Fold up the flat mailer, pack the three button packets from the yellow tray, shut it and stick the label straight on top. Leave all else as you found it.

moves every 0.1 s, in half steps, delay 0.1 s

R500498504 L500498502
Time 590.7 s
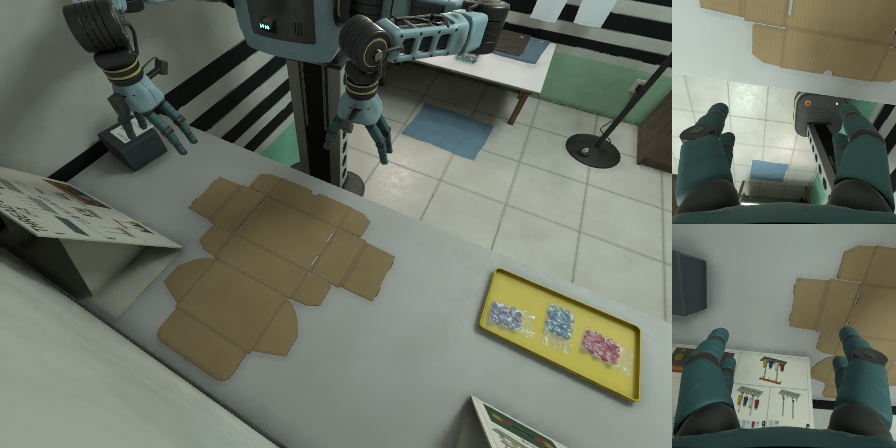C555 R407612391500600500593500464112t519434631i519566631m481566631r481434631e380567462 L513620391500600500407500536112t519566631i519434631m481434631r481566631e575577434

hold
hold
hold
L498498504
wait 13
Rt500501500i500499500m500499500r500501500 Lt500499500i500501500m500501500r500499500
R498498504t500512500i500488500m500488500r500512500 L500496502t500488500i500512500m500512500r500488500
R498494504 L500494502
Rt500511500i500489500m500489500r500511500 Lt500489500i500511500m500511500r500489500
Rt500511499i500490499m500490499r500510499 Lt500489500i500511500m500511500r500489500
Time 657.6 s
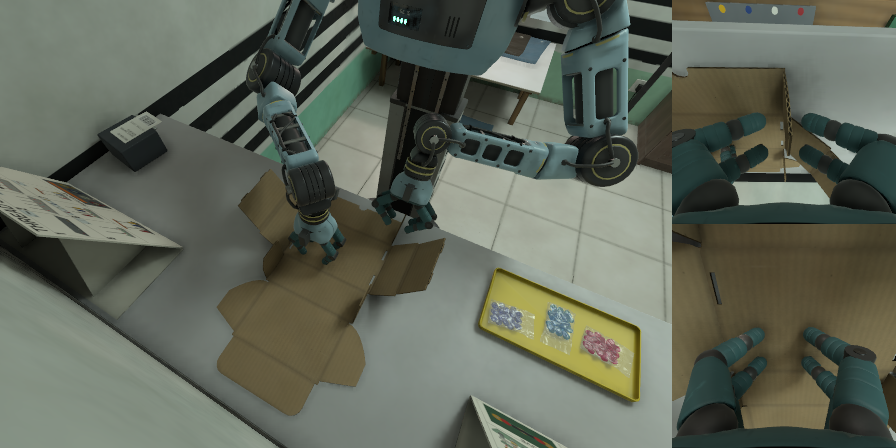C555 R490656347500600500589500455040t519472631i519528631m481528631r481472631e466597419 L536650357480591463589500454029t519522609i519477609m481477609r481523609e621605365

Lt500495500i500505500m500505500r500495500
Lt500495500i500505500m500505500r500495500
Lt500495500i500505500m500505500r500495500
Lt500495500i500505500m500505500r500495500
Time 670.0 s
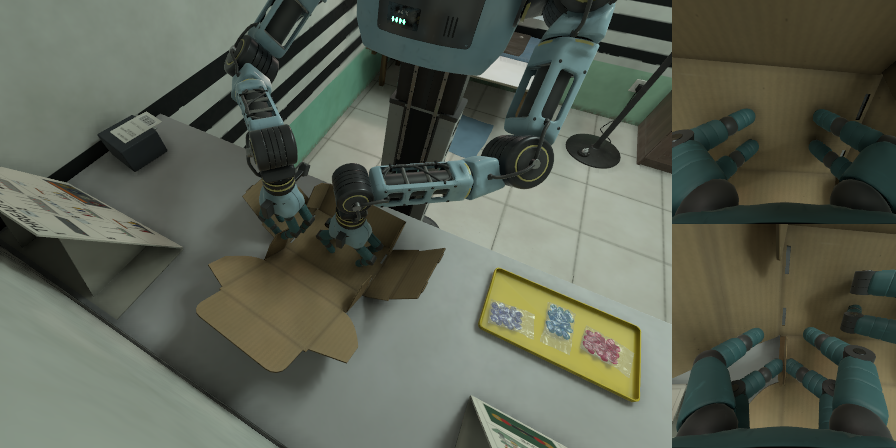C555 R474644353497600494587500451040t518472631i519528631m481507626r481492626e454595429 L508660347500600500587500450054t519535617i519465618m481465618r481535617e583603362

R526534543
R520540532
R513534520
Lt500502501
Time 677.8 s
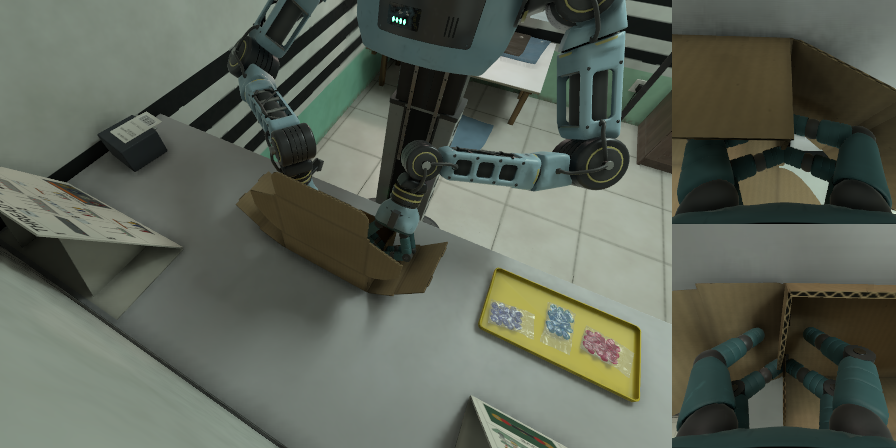C555 R480653365497600495587500451040t518472631i519528631m481507626r481493625e452599438 L524650337471582451587500450000t519505607i519493607m481495607r481505607e617605363

Rt500504500i500495500 L505516504
Rt500504500i500495500
Rt500504501i500495500m500502501
Rt500504500i500495500m500501501
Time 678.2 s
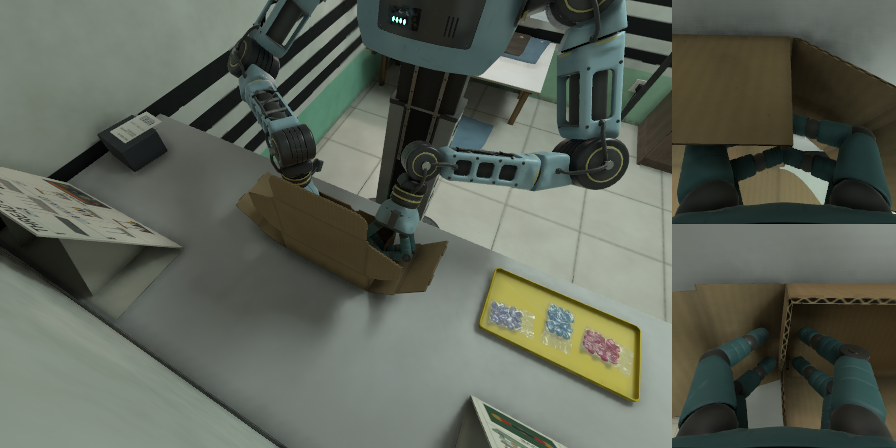C555 R480654365497600495587500451026t518478631i519521631m481518631r481483631e453599438 L524650337471582451587500450000t519505607i519493607m481495607r481505606e617605363

Rt500505500i500495500
Rt500505500i500495500
Rt500505500i500495500
Rt500505500i500495500
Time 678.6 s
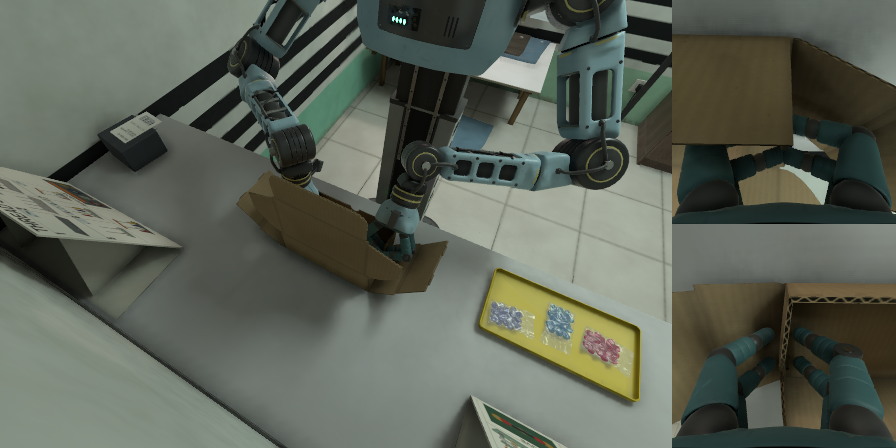C555 R480654365497600495587500451016t518483631i519516631m481518631r481482631e453599438 L524650337471582451587500450000t519505607i519493607m481495607r481505606e617605363

Rt500505500i500495500
Rt500505500i500495500
Rt500505500i500495500
Rt500505500i500495500
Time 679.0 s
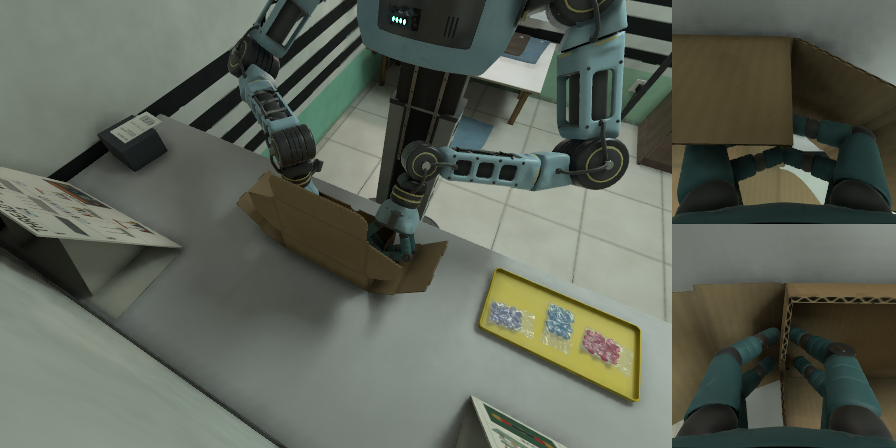C555 R480654365497600495587500451003t518490631i519510631m481518631r481482631e453599438 L524650337471582451587500450000t519505607i519493607m481495607r481505606e617605363

Rt500505500i500495500
Rt500504498i500494497m500493498r500506498
Rt500511494i500481490m500480492r500519492
Rt500519488i500471480m500470484r500530484
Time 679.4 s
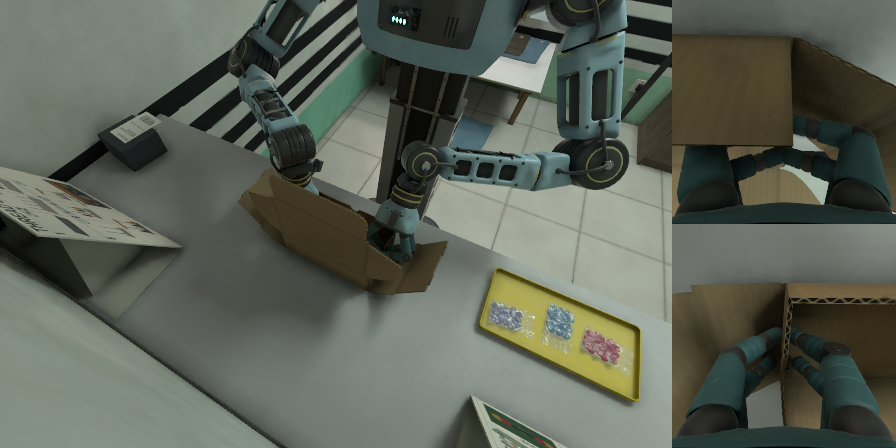C555 R480654365497600495587500451000t518492631i519508631m481515631r481485630e453599438 L524650337471582451587500450000t519505607i519493607m481495607r481505606e617605363

Rt500521487i500468477m500472483r500528483
Rm500479487r500521488
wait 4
R501498502
hold
hold
R502504504 L506494506t500493495i500511492m500509492r500491493
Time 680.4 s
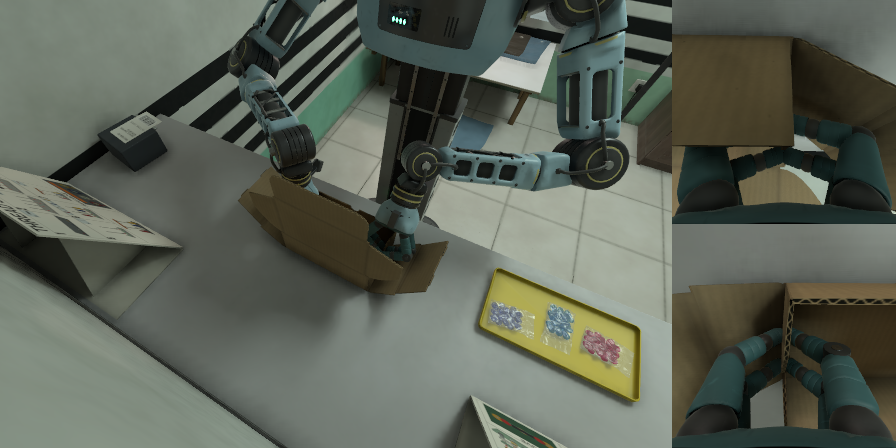C555 R480654365497600495587500451000t518494630i519506630m481507627r481493627e453599438 L524650337471582451587500450000t519505607i519493607m481495607r481504606e617605363

R504508503 L507472508t500497499i500504498m500503498r500497498
R503508501 L507444510503500501500t500501500i500499500m500499500r500501500
L507422508508500502500t500503499i500497499m500497500r500503499
L506420503522504502500t500505499i500496499m500495500r500504499
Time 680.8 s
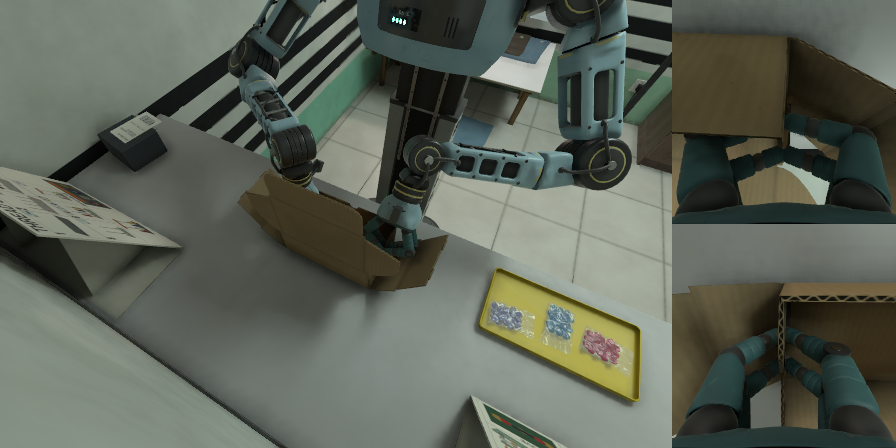C555 R480654365497600495587500451000t518494630i519506630m481507627r481493627e453600438 L525646338471582451587501450000t519506608i519490609m481493607r481506607e617605363

L504428500533506502500t500517500i500484500m500484501r500516501
L505440497540508503500t500526509i500472512m500474511r500527511
L507446496546510505500t500523511i500476512m500476511r500523511
L505450497548510504500i500485509m500482510r500518510
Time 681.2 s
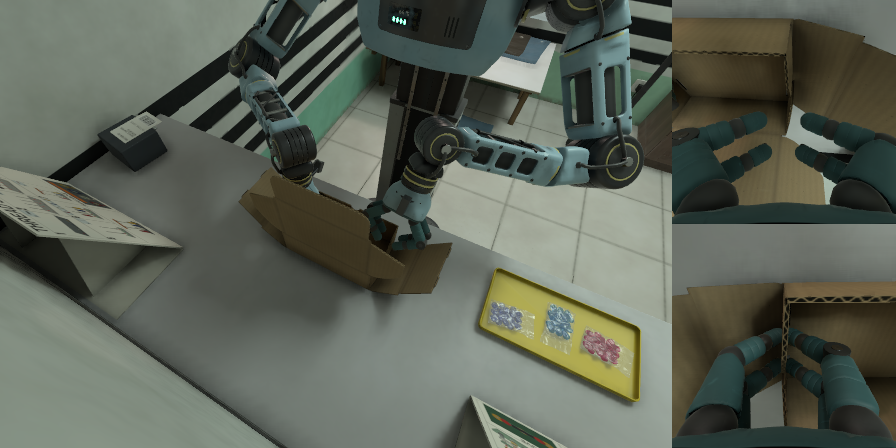C555 R480654365497600495587500451000t518494630i519506630m481507627r481493627e453600438 L526634338468590469585512448046t519531615i519468617m481472615r481528615e618600359

R499506503 L504452495549510506500t500507505r500510505
L504454495549510506500
L508454493549510506500
L511456492549510507500
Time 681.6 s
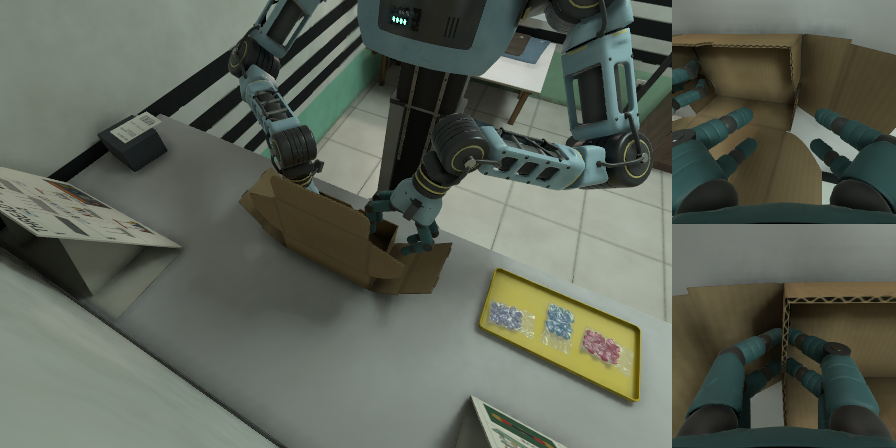C555 R480654365497600495587500451000t518494630i519506630m481507627r481493627e453599438 L527627338465593494582528449059t519537620i519463620m481463620r481537620e618597356

L520458487549510510500
L536466478544510515500
L555474468541508521500
L580486454536506528500
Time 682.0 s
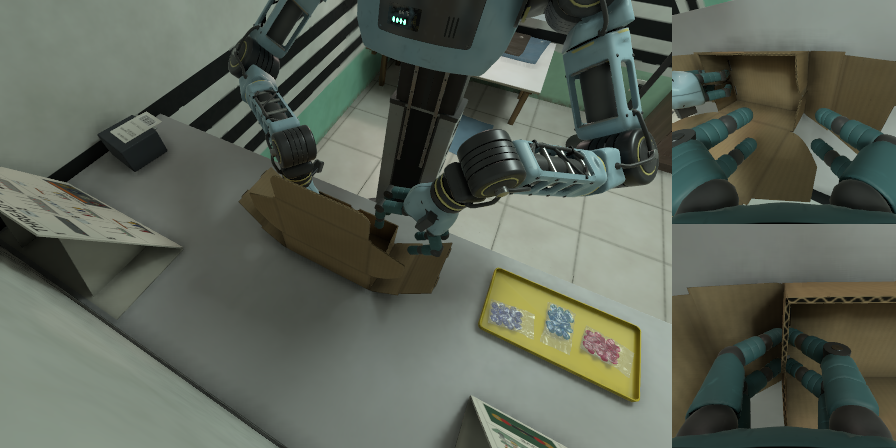C555 R480654365497600495587500451000t518494630i519506630m481507627r481493627e453600438 L532622335459589519577545454059t519538620i519462620m481462620r481537620e621595355

L600496441530502534500
L611504435525502539500
L613506436523500538500
L601506443518500533500
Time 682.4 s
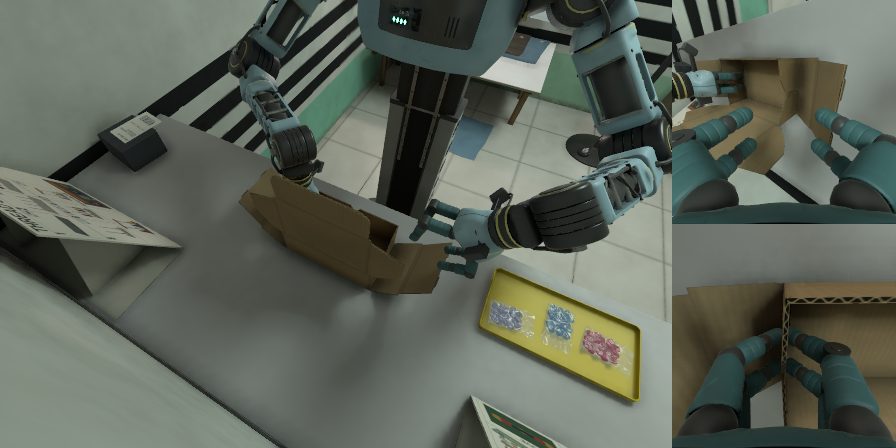C555 R480654365497600495587500451000t518494630i519506630m481507627r481493627e453600438 L545621327446578532567563461059t519538620i519462620m481462620r481537620e630594358

L580504454514500526500
L553502471510500518500
hold
hold
